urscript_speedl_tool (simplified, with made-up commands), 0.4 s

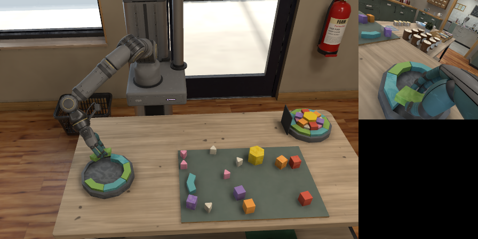R -299 900 855, 39 92 9, 25 -1 -97, 20, tips 13 22 104, 20 55 106, 5 55 105. Base. Camera 974, -1 66 76, 100 1 0

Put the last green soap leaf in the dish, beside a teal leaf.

speedl(in_tool([0.002, 0.001, 0.001, 0.00, 0.00, 0.00]), a=5)
rq_move(238)
set_thumb([0.000, 0.000, 0.000])
set_index([0.000, 0.000, 0.000])
set_middle([0.000, 0.000, 0.000])
set_base([-0.001, -0.017, -0.002])
